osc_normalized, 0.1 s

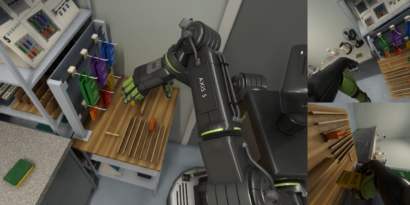R 498 -411 146, 69 -16 -71, 23 97 0, 47, tips 15 16 125, 21 78 126, 4 78 125, -12 71 122, -28 74 110. L 422 -67 583, 0 0 -100, -100 0 0, 96, tips 15 12 123, 21 -106 124, 4 -106 125, -13 -107 122, -28 -104 102. Base. Camera 418 304 1044, -2 -59 -80, -100 -2 4

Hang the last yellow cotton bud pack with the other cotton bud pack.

[0.057, -0.126, -0.005, 0.000, 0.000, 0.000, 0.34, 0.000, 0.000, 0.000, 0.000, 0.000, 0.000, 0.006, 0.006, 0.000, 0.000, 0.000, 0.000, 0.000, 0.000, 0.000, 0.000, 0.000, 0.000, 0.000, 0.000, 0.000, -1.00, 0.000, 0.000, 0.000, 0.000, 0.000, 0.000, 0.000, 0.000, 0.000, 0.000, 0.000, 0.000, 0.000, 0.000, 0.000, 0.000, 0.000, 0.000]
